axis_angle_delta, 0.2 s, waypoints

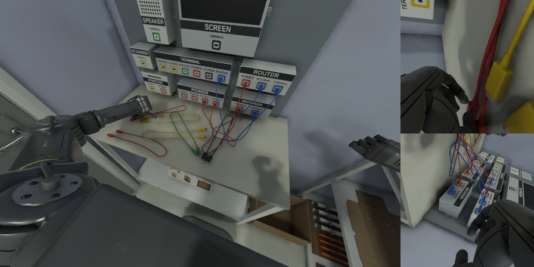R 502 -361 1056, 90 -8 -42, 9 100 0, 13, tips 15 22 90, 15 57 91, 6 36 62, -8 34 55, -18 33 50. L 502 571 859, -33 56 -76, -86 -51 0, 5, tips 13 -28 88, 15 -55 92, 5 -36 62, -8 -34 55, -18 -33 50. Base. Head 21 52. Camera 122 25 1395, 58 22 -79, 35 -94 0

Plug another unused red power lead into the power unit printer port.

right position: 0.0 0.0 0.0; rotation: -0.56 0.81 -0.15 0.1; gripper: 1.3; thumb: 0.0 0.0 0.0; middle: 0.0 0.0 0.0; ring: 0.0 0.0 0.0; little: 0.0 0.0 0.0
left position: -0.1 0.1 -0.7; rotation: 0.18 0.67 -0.72 0.2; gripper: 1.2; thumb: 0.3 0.7 0.3; index: 0.0 0.0 0.1; middle: 0.0 0.0 0.0; ring: 0.0 0.0 0.0; little: 0.0 0.0 0.0
base: 0.0 0.0 0.0
